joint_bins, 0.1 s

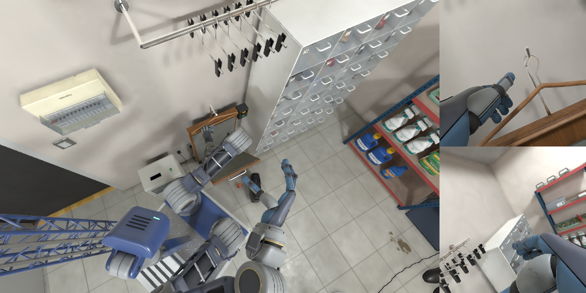R joints 10 -48 -13 103 47 60 37, 368 -100 1578, 50 85 -16, 87 -50 4, 81, tips 13 -10 103, 18 89 104, 3 90 105, -11 90 102. L joints -12 74 -21 128 48 -79 55, 633 337 838, 65 39 -65, -16 -76 -62, 0, tips 54 -80 67, 20 -68 88, 4 -71 94, -11 -66 89. Torso joints 575. Camera 215 -95 2008, 29 25 -92, 63 -78 -1

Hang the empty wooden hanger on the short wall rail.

128 128 128 128 128 128 128 255 128 128 128 128 128 128 128 128 128 128 128 128 131 128 125 125 124 130 127 0 128 128 128 128 128 128 128 128 128 128 128 128 128
